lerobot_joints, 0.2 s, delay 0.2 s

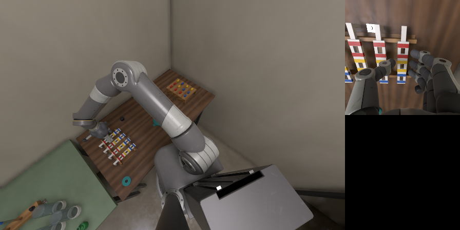R joints -23 59 41 91 -64 56 41, 441 468 61, 2 1 -100, 89 46 2, 36, tips 0 -30 176, 30 28 178, 0 28 178, -30 28 178. Torso joints 756. Base. Camera 3 133 868, 47 -18 -86, -36 -93 0
{"j1.pos": -22.7, "j2.pos": 58.7, "j3.pos": 40.9, "j4.pos": 91.4, "j5.pos": -64.2, "j6.pos": 56.3, "j7.pos": 41.3, "grip.pos": 23, "thumb_x.pos": 0.0, "thumb_y.pos": -30.4, "thumb_z.pos": 175.9, "index_x.pos": 30.3, "index_y.pos": 28.3, "index_z.pos": 178.5, "middle_x.pos": 0.0, "middle_y.pos": 28.5, "middle_z.pos": 178.4, "ring_x.pos": -30.3, "ring_y.pos": 28.2, "ring_z.pos": 178.4, "t1.pos": 755.5, "forward.pos": 0.0, "left.pos": 0.0, "turn_left.pos": 0.0}

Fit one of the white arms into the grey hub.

{"j1.pos": -23.3, "j2.pos": 60.0, "j3.pos": 39.9, "j4.pos": 91.0, "j5.pos": -64.7, "j6.pos": 54.9, "j7.pos": 42.2, "grip.pos": 23, "thumb_x.pos": 0.0, "thumb_y.pos": -30.6, "thumb_z.pos": 176.3, "index_x.pos": 30.3, "index_y.pos": 28.1, "index_z.pos": 178.5, "middle_x.pos": 0.0, "middle_y.pos": 28.3, "middle_z.pos": 178.5, "ring_x.pos": -30.3, "ring_y.pos": 28.1, "ring_z.pos": 178.5, "t1.pos": 755.6, "forward.pos": 0.3, "left.pos": 0.0, "turn_left.pos": 0.0}
